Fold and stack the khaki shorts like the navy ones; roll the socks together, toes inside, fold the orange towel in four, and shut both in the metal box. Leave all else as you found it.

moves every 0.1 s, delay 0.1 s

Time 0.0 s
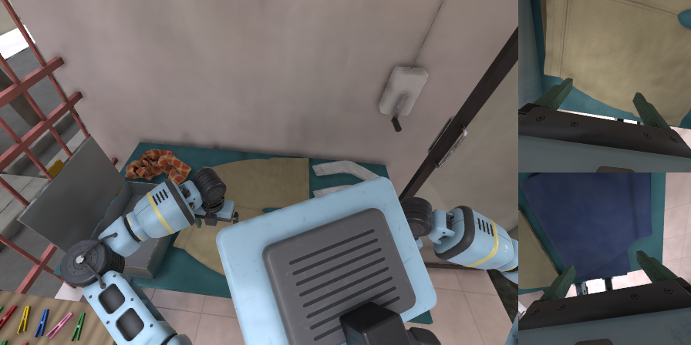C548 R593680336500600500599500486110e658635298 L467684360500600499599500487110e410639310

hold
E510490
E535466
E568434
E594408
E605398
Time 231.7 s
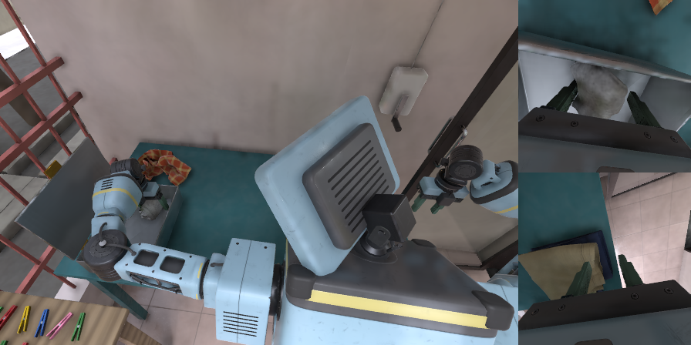C548 R633668370500600500599500487049e691642329 L400707393516599499598484492087e412648320

L497499505501500501500
L499498502
L500496500
L500494500
L500491500501500500500
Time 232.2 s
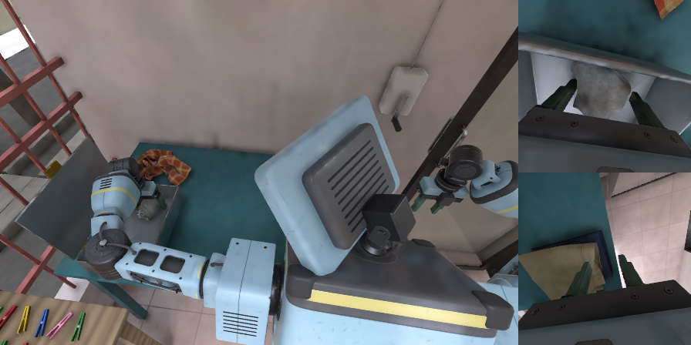C548 R633668370500600500599500487049e691642329 L398706394514599499599486492095e412648321

L501487499502500501500
L501483499502500502500
L501481499503500503500
L502480499503500502500
L502480498503500502500
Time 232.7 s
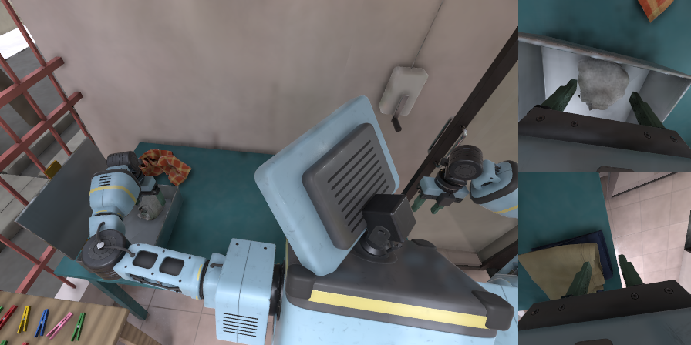C548 R633668370500600500599500487049e691642329 L398698394509600499599491492095e412647320

L502480498502500502500
L503481498502500502500
L504483498502500502497
L505484498502500501500
L506483498502500501497
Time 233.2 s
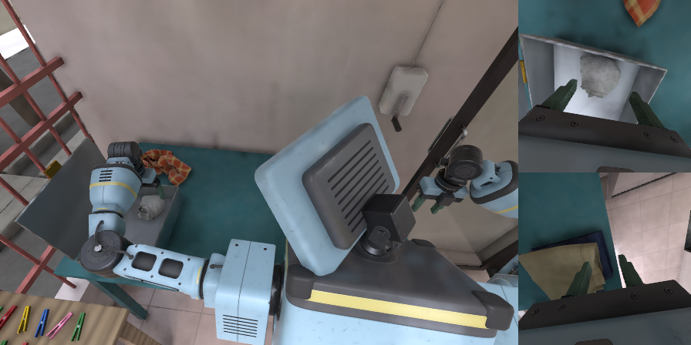C548 R633668370500600500599500487049e691642329 L400687394504600500600496492093e412646320

L507483497501500502500
L508484497501500502500
L505491499
L502497500
hold
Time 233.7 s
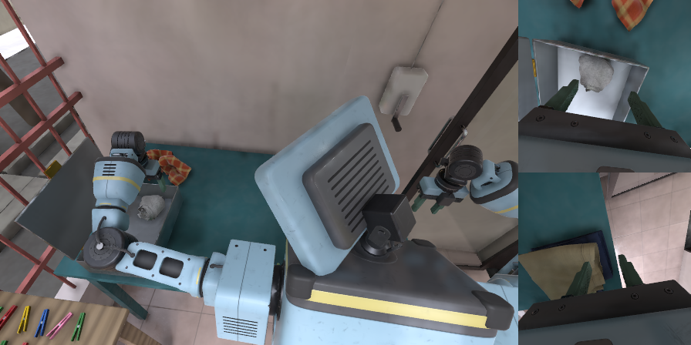C548 R633668370500600500599500487049e691642329 L403679396500600500600500492090e412647323

hold
hold
L506501503500500500496
L513501507500500500490
L517502510500501500500
L519502511500501500494
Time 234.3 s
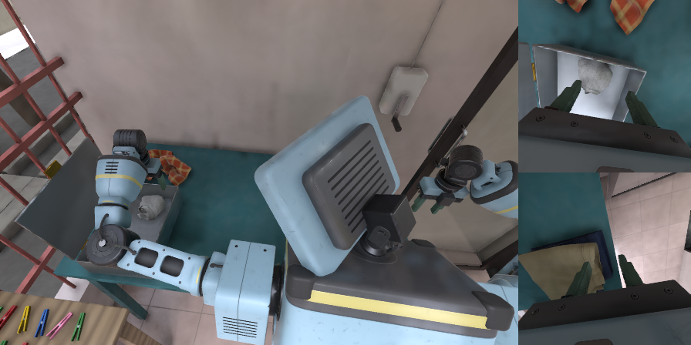C548 R633668370500600500599500487049e691642329 L404679399500600500600500492080e413647326

L521501511501501500500
L522501512501501500493
L522502512500501500500
L523502513500501500493
L522502513500501500500
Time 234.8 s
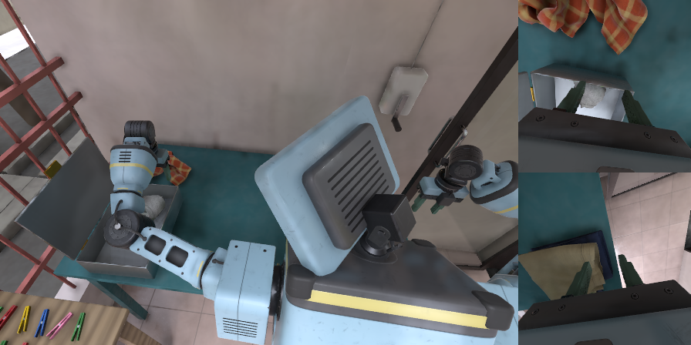C548 R633668370500600500599500487049e691642329 L407680412500600500599500490067e418649339

L522502512500502500494
L521502511
L520501511501501500496
L517501510
L514501508
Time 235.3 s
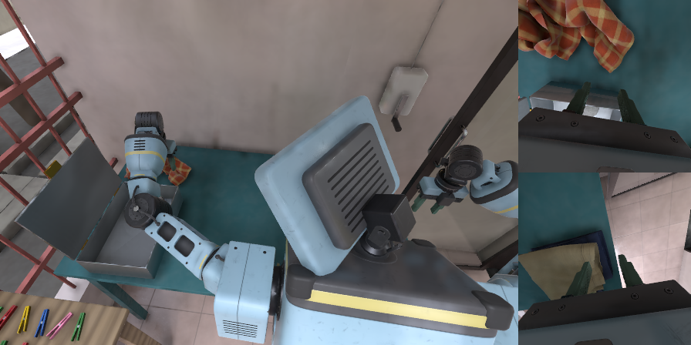C548 R633668370500600500599500487049e691642329 L411681425500600500599500487050e426650353

L508500505
hold
L500500500
hold
L500501500500501500500
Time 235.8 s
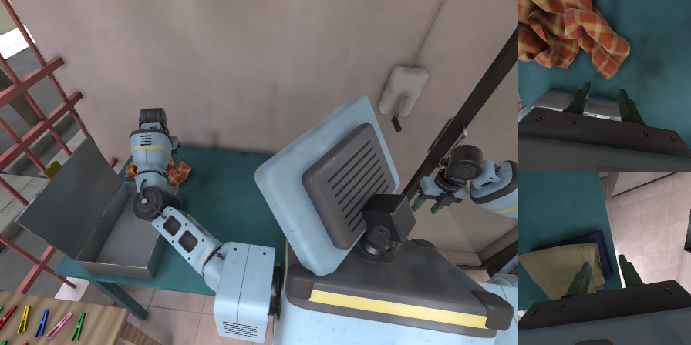C548 R633668370500600500599500487049e691642329 L412682429500600500599500487050e429649358

L500504499500503500500
L501509498500506500500
L502513497500509500500
L502516497500510500500
L501519496501511500500e489505499
